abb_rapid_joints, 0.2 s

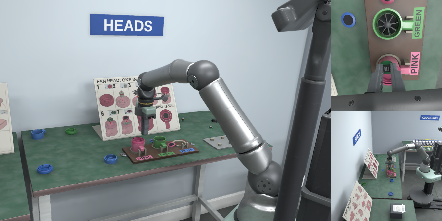R joints -15 35 -33 82 20 68 92, 611 -69 100, 0 0 -100, -92 39 0, 13. Torso joints 381. Base. Camera -229 933 644, 56 -76 -32, -79 -61 6
MoveAbsJ [-14.9,35.1,-33.2,82.4,19.6,68.4,92.1], vmax, fine, tool0;
g_MoveTo 12.8;
Set_torso [380.6];
Set_base [0.0,0.0,0.0];

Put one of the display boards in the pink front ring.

MoveAbsJ [-16.8,36.6,-33.0,81.0,20.6,68.5,96.7], vmax, fine, tool0;
g_MoveTo 8.8;
Set_base [-0.1,0.1,0.0];
